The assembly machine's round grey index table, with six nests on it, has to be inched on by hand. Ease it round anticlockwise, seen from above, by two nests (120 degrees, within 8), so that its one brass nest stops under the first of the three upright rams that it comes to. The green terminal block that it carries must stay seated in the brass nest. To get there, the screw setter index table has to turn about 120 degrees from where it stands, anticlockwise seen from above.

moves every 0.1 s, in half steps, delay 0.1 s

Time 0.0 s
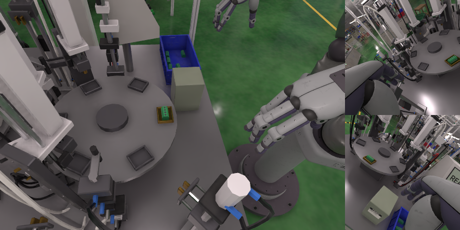C552 R564588422500600500401500484105t516488636i528615637m506616638r482616634 L558569299499600500598501518106t517512636i528385637m505384638r482384634

hold
Lt508496501i500496499m500499500
Lt540471501i501489495m500488499r500496499
Lt563438485i503473485m500473494r498484494
Lt553411463i504466476m500458482r497470485
Lt510406449i504470475m500461477r497470483
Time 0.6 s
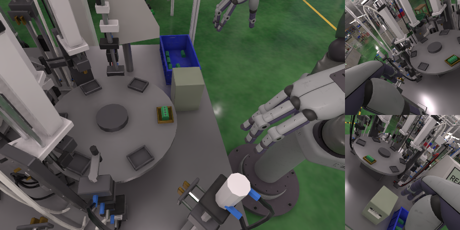C552 R564588422500600500401500484105t516488636i528615637m505616638r482616634 L558569299499600500598501518097t559484636i530372631m506371637r482378632

Lt483435461i502483483m500479485r498478485
Li500497496m500490490r499489490
Lt487491496i499506506m500497497r499493493
Lt495507506i496531525m500521516r501506506
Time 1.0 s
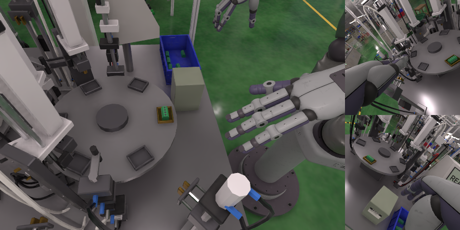C552 R564588422500600500401500484105t516488636i528615637m505616638r482616634 L558569299499600500598501518036t569391584i533343608m506334615r478346613

Lt492523513i493566532m500578527r505551525
Lt482538512i491588521m500612501r509603508
Lt469547501i493571504m500600466r509608471
Lt470537493
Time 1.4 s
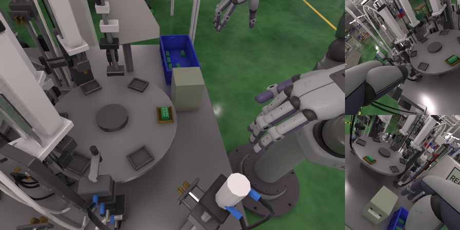C552 R564588422500600500401500484105t516488636i528615637m505616638r482616634 L558569299500600500598500518000t555410597i526408642m506409640r484400636

Lt479525493
Lt490510495i500501500m500505491r500506490
Lt491505495i500496501r500503492
L497500501t491506494i501493502r500502493
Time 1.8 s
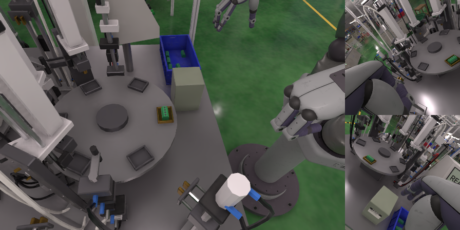C552 R564588422500600500401500484105t516488636i528615637m506616638r482616634 L558569299499600500598501518000t534446595i522457633m505463601r489468595

L493502505t492506495
L478510511499498502500t492505493i501487506
L459518519499496506500t492506495
L439530527498496508500t493506493
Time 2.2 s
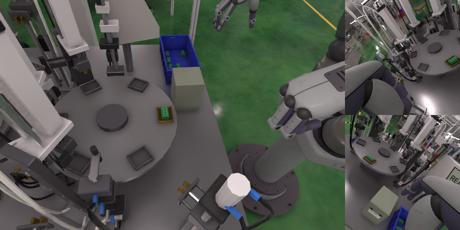C552 R564588422500600500401500484105t516488636i528615637m506616638r482616634 L556570300499600500598501518000t534447595i521465628m506464599r489469588

L424540533498496508500t493507495
L415548533498494508500t493507493
L416552526497494510500t494507494
L416558524498494512500t494508495i502480509
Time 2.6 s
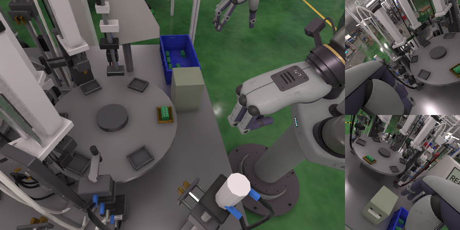C552 R564588422500600500401500484105t516488636i528615637m506616638r482616634 L540578307494600498597507522000t534448594i521465628m506464599r489469588

L419560521498494512500t494508495
L419564517497494510500t496503497i501490504
L419566512497494510500t498500498
L420568510498494512500i500498501
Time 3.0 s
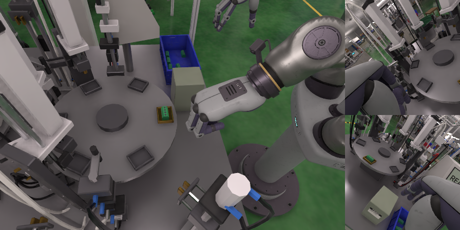C552 R564588422500600500401500484105t516488636i528615637m506616638r482616634 L522591311487599495596514526000t528454589i523446637m506464599r489469588

L423570510498494512500t498499499i500499500
L427574507498494512500i500501500
L430576504498494512500t498499499i500501500
L435574500497496510500t499499499
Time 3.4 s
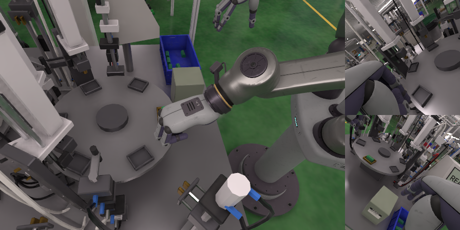C552 R564588422500600500401500484105t516488636i528615637m506616638r482616634 L505606313479598493593522530000t525454589i523444638m506464598r489469588

L443572497499496506500t499499499i500503499
L457560496
L471544496
L482528495t499499500i500501500
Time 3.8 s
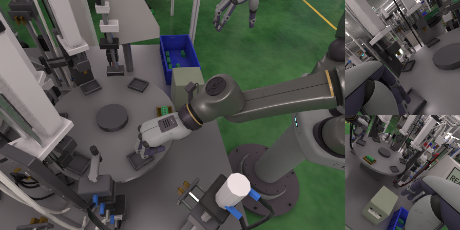C552 R564588422500600500401500484105t516488636i528615637m505616638r482616634 L492621313476597491591526532000t524453589i523447637m505464598r489469588

L490516497499500502500i500501500
hold
hold
hold
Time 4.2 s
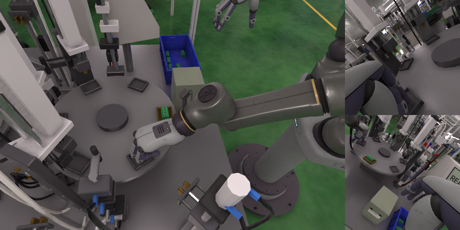C552 R564588422500600500401500484105t516488636i528615637m506616638r482616634 L490626313475596491591527532000t523452589i522448637m505464599r489469588

L500502500
L499508497
L499512497
L499510497
L498510499
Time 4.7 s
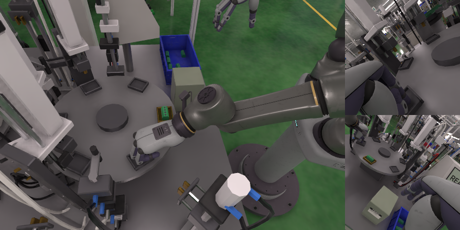C552 R564588422500600500401500484105t516488636i528615637m506616638r482616634 L490627312475596491591527532000t523452589i522448637m506464599r489469588

L500500500
L500500500
Li500499500
hold
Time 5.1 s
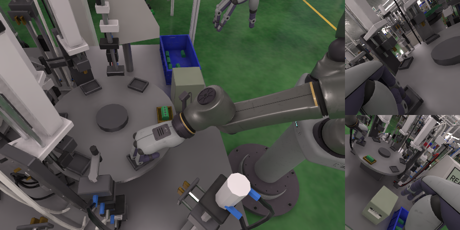C552 R564588422500600500401500484105t516488636i528615637m506616638r482616634 L489627312475596491591527532000t523452589i522449637m505464599r489469588

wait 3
L502502501
L505504503501500503500
L508508506i500499500
L514510512500502500500
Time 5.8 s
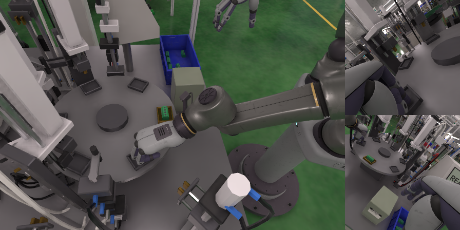C552 R564588422500600500401500484105t516488636i528615637m506616638r482616634 L490627312473596491590528532000t523452589i523447637m506464599r489469588

L519512519
L526514527500502500500i500503499
L530514534499504502500
L534512547i499508497
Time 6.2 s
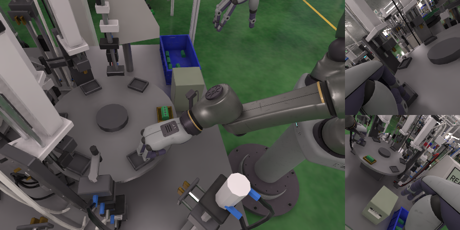C552 R564588422500600500401500483105t516488636i528615637m505616638r482616634 L494627315471595490590530532000t523452589i523439640m506464599r489469588

L536512561500506500500i499515495
L536510575500510500500i498522494
R500500500 L534510583i498524493
L528510585501510498500i498524492
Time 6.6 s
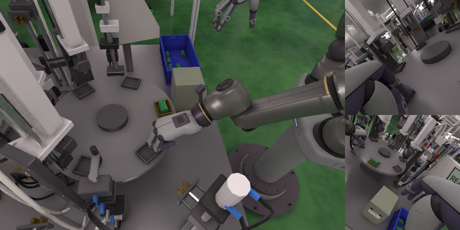C552 R564588422500600500401500484105t516488636i528615637m506616638r482616634 L500628323469594489589533531000t523452589i524435641m506464599r489469588

L525510583500510500500i498521493
R499500502 L518510582500510500500i498519493
L514510582500510500500i498518493
L510510584500508500500
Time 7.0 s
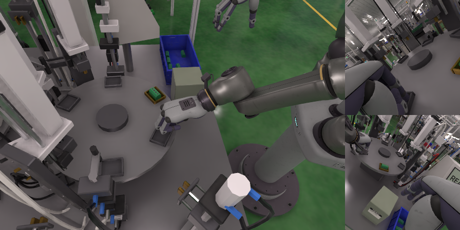C552 R564588422500600500401500484105t516488636i528615637m505616638r482616634 L504627337466594490589535528000t523452589i523444638m505464599r489469588

L506510584500508500500i499516493
L500508583500510500500i499516493
L496508581501508503500i499516493
L490508580501508503500i499516493
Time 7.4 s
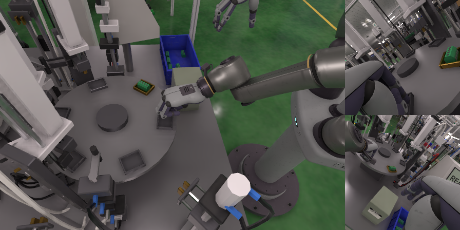C552 R564588422500600500401500484105t516488636i528615637m506616638r482616634 L503627350464593490589537525000t523452589i523447637m505464599r489469588

L484508582499508502500
L481508580499510502500
L479510579
L473510578502508501500
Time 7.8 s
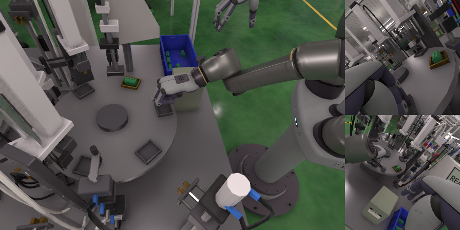C552 R564588422500600500401500484105t516488636i528615637m505616638r482616634 L498627362461591490589540523000t523452589i522451636m505464599r489469588

L468510578501510503500
L464510574499510502500i499510495
L459510566499508502500i500506497
L454510562501508503500i500504498
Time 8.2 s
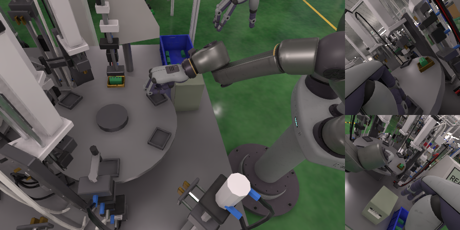C552 R564588422500600500401500484105t516488636i528615637m506616638r482616634 L490627373459591491588542520000t523453589i522457633m505464598r489469588

L450512557500508504500
L446512553500508504500
L446512548i500497502
L450512539499506502500i500495503
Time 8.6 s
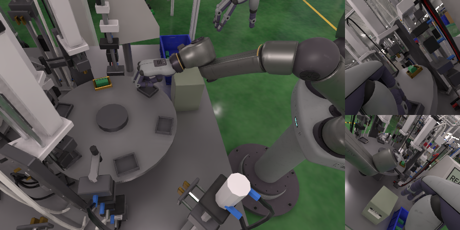C552 R564588422500600500401500484105t516488636i528615637m506616638r482616634 L479627381456590492588545517000t523454589i521463630m505464598r489469588

L457512532498504504500i501493504
L465512525500502504500i501491505
L474512520501502503500i501489505
L483512516i501487506
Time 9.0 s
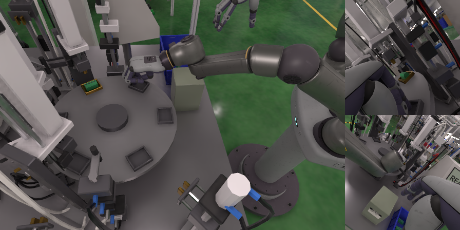C552 R564588422500600500401500484105t516488636i528615637m506616638r482616634 L472627384454589493588546515000t523454589i521461631m506464598r489469588

L488512514i501486506
Li501484507
Li501482507
Lt500498499i502481508
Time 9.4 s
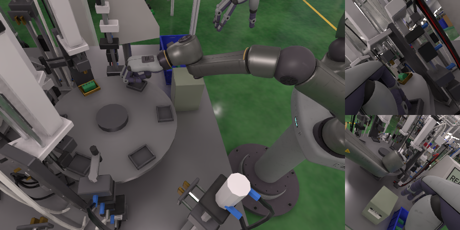C552 R564588422500600500401500484105t516488636i528615637m505616638r482616634 L470627385454589493587546514000t523453589i521460632m506464598r489469588

Li502480508
Li502478508
Li502477508
Li502476508
Li502475508
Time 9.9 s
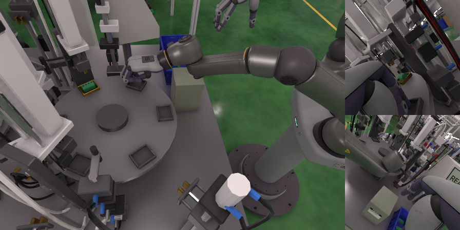C552 R564588422500600500401500484105t516488636i528615637m506616638r482616634 L470627385454589493587546514000t523453589i522458632m505464598r489469588

L499506506i502473509
L505498498
L517484493i502475508
L531466489i502480507
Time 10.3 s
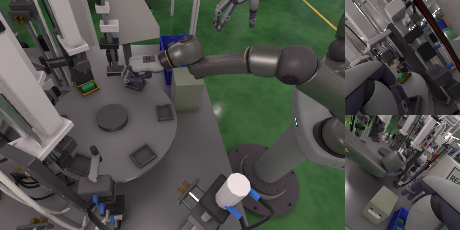C552 R564588422500600500401500484105t516488636i528615637m506616638r482616634 L471627385454589493588546514000t523452588i522452634m506464598r489469588

R500500500 L545446492
L552432495i499506499
L557422498i499510498
L559420499i499510498
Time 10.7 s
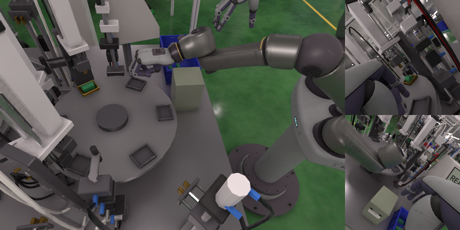C552 R564588422500600499401500483105t516488636i528615637m506616638r482616634 L480616383454588493587547514000t523452588i524434641m506464598r489469588

L558428501i499508498
L556438504i499507498
L547454504
L529474501
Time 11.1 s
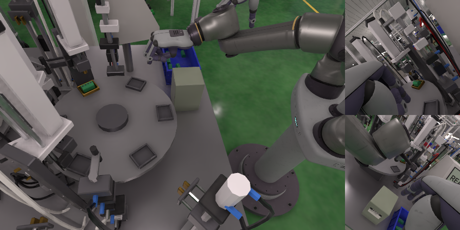C552 R564588422500600499401500484105t516488636i528615637m506616638r482616634 L493601384454588493587547514000t523452588i523446638m505464598r489469588

L511490501
hold
L500500500
hold
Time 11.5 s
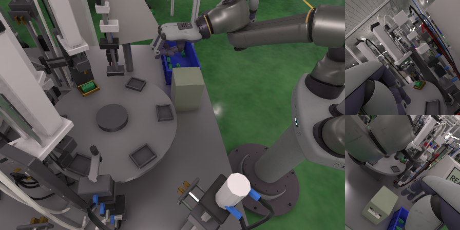C552 R564588422500600500401500484105t516488636i528615637m506616638r482616634 L497597384454589493587546514000t523452588i522448637m506464598r489469588

L500500500
Lt500499503i500496501m500499501
Lt499502522i502479505m500495510r500497507
Lt496522543i504460505m500471530r499482528
Lt494549543i504452501m500443537r497452544
Lt495552524i504459495m500438526r495433536
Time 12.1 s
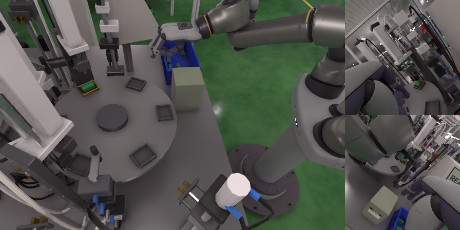C552 R564588422500600500401500484105t516488636i528615637m506616638r482616634 L497597384454589493588546514000t522455613i524427642m506455612r489465600

Lt497538504r495442517
Lt499518498i501489497m500477501
Lt500508498m500486499r498483498
Lr499489498
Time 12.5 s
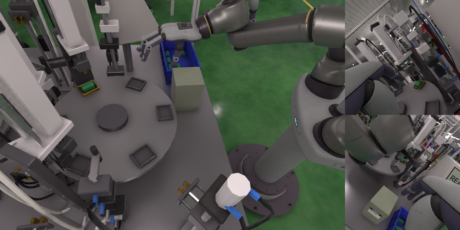C552 R564588422500600500401500484105t516488636i528615637m505616638r482616634 L497597384454589493588546514103t517509636i528386638m506393639r483395636

hold
Lt500501500
hold
hold
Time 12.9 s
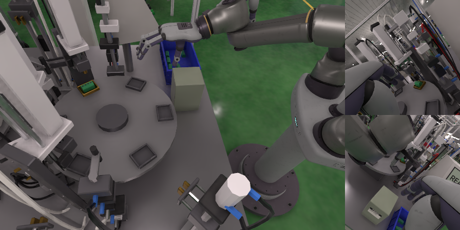C552 R564588422500600500401500484105t516488636i528615637m505616638r482616634 L497597384454589493588546514106t517512635i528385637m505384638r482385634

hold
hold
hold
hold
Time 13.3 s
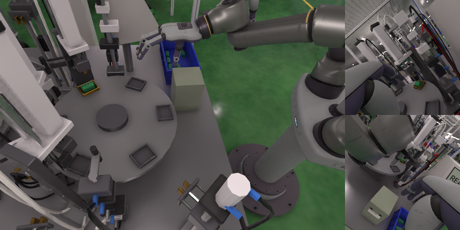C552 R564588422500600500401500484105t516488636i528615637m506616638r482616634 L497597384454589493588546514106t517513636i528385637m505384638r482384634

hold
hold
hold
hold
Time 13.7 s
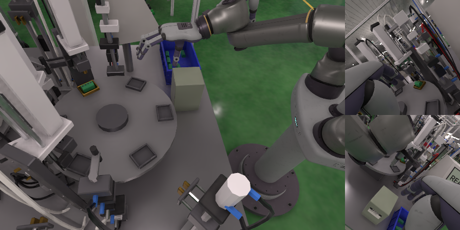C552 R564588422500600500401500484105t516488636i528615637m506616638r482616634 L497597384454589493588546514106t517513636i528385637m505384638r482384634

done
